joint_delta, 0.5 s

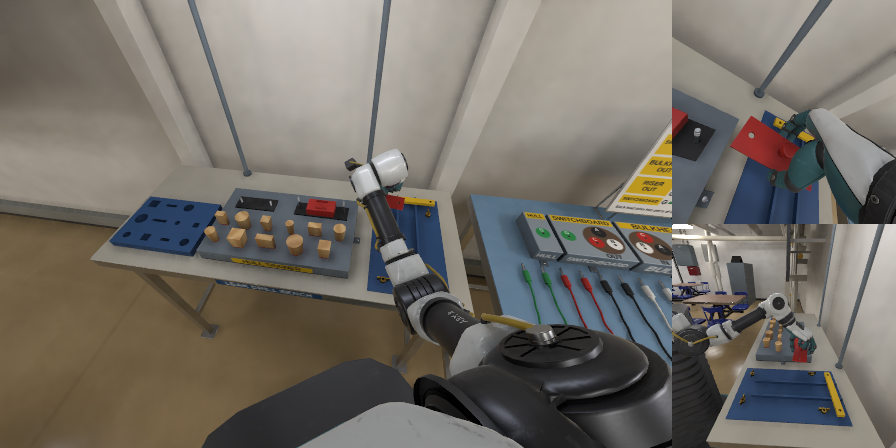R joints 29 15 83 -8 -82 36, 562 -402 110, 0 0 -100, 76 -65 0, 51, tips 15 13 124, 24 79 126, 6 79 125, -10 42 56, -22 42 51. Torso joints 448. Base. Head -23 49. Camera 65 -35 672, 61 -25 -75, -39 -92 0

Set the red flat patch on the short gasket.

R608377329338527599485t501519497i499491499m499490498r500500500l500500500 B500500500 E501500
